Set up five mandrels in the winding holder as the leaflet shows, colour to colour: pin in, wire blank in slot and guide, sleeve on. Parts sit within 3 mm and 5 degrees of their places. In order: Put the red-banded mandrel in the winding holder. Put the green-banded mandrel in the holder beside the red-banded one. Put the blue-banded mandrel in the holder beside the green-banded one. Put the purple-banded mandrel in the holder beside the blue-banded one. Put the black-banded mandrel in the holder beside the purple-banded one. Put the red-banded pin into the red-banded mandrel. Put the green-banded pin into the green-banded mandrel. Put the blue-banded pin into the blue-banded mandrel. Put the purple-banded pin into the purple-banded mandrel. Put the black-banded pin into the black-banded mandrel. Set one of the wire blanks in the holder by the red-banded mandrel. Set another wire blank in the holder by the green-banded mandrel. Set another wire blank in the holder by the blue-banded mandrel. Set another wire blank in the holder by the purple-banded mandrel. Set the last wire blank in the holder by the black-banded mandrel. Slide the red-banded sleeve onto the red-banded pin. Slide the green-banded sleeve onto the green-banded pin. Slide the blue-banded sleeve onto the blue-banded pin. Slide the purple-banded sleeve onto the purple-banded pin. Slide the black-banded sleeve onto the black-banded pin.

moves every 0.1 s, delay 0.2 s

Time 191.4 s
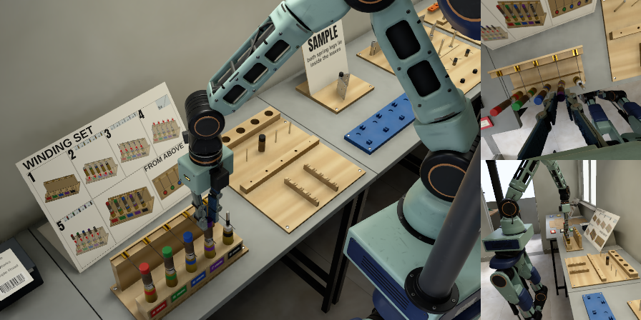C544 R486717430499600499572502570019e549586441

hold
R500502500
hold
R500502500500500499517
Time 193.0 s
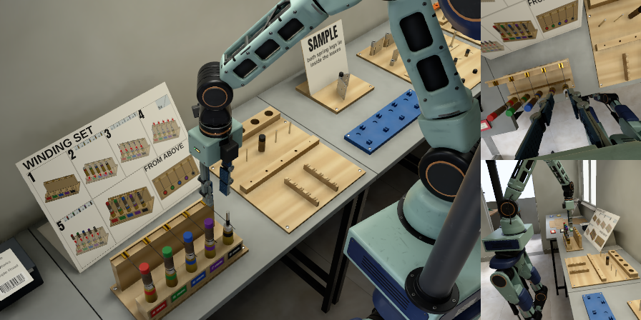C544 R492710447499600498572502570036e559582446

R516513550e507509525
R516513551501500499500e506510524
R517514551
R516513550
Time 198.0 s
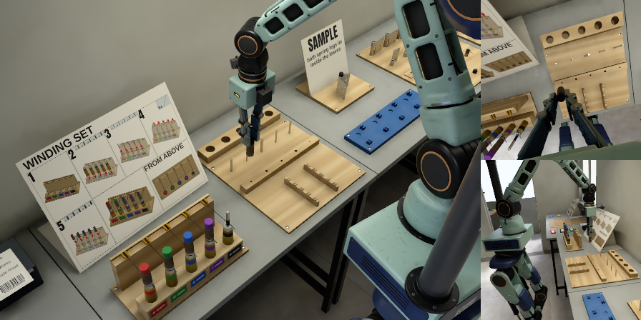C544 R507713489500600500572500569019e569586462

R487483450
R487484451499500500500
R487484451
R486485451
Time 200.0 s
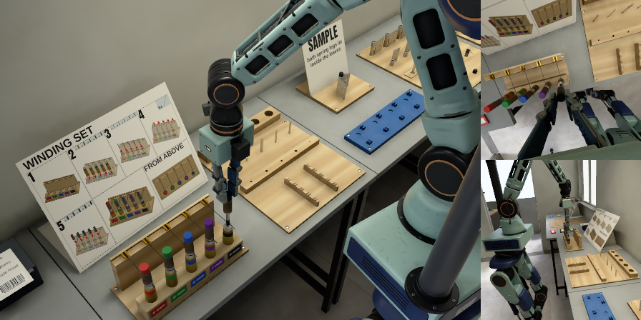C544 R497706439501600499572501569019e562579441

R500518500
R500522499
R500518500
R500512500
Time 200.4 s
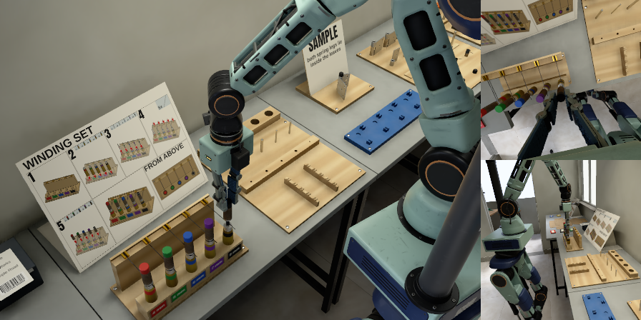C544 R497714439501600499572500569019e558582444

R500505500
hold
hold
hold
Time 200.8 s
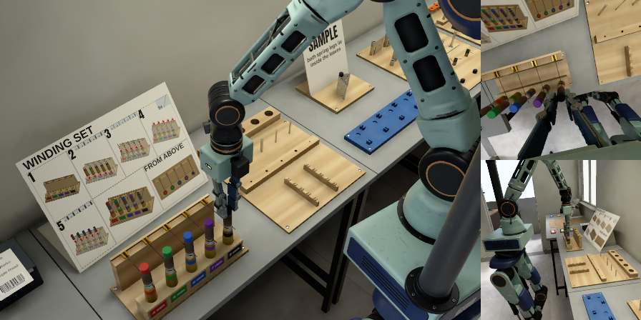C544 R497717439500600499572500569019e556583444

R500501500500500500517
hold
hold
hold
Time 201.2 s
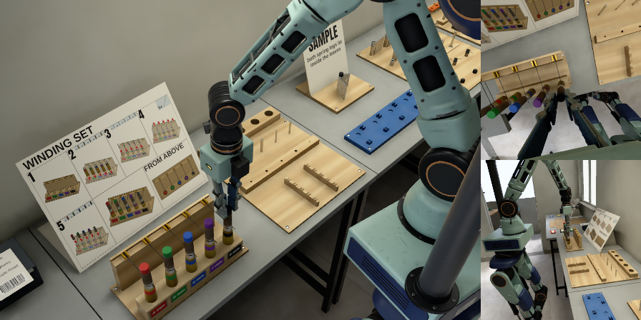C544 R497718439500600499572500569026e556583444

hold
hold
R500493500
R501482500e513493500
R502472499e519489496
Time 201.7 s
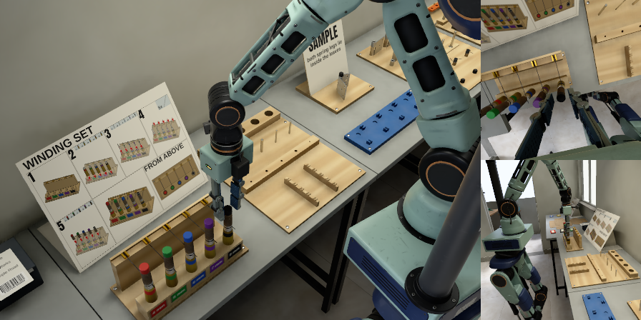C544 R497717439501600499572500569036e556583444

R503465497
R507464491
R514466485
R516475483
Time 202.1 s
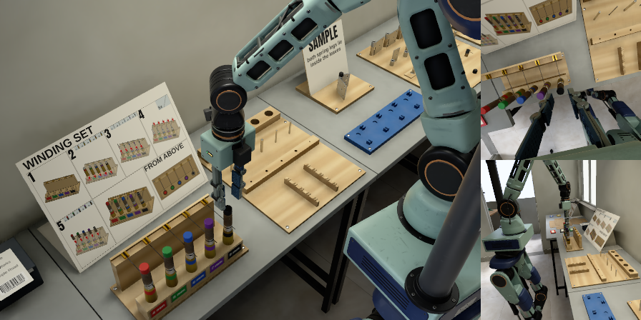C544 R498704438500600499572501569036e566576439

R514484486
R509492490
R504497496
hold
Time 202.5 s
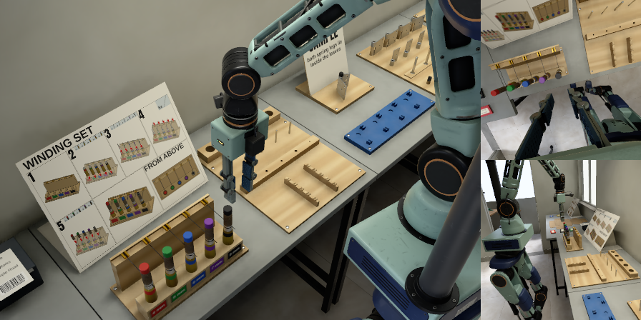C544 R504694432500600499572501569036e575572432

hold
hold
hold
hold
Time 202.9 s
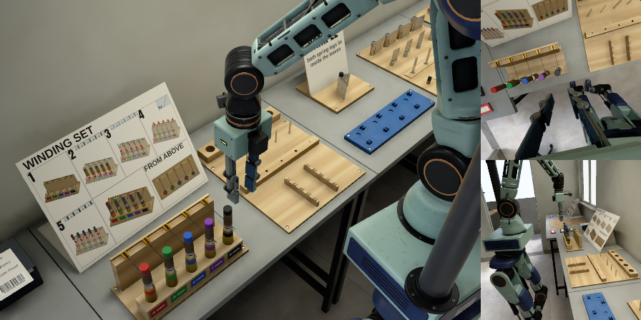C544 R504694431500600499572500569036e575572432

hold
hold
hold
hold
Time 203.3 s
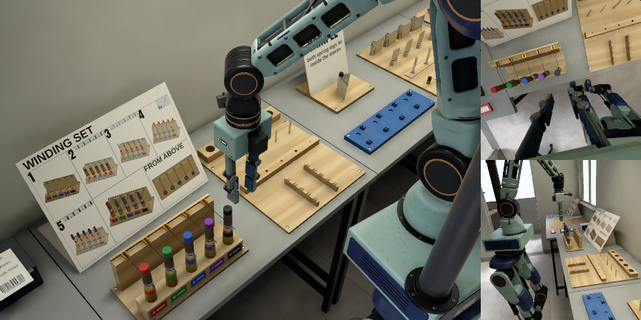C544 R504694431501600499572500569036e575572432

hold
hold
hold
hold
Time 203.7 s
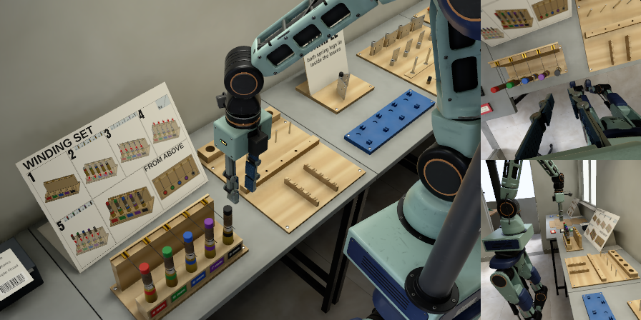C544 R504694431501600499572500569036e575572432

done
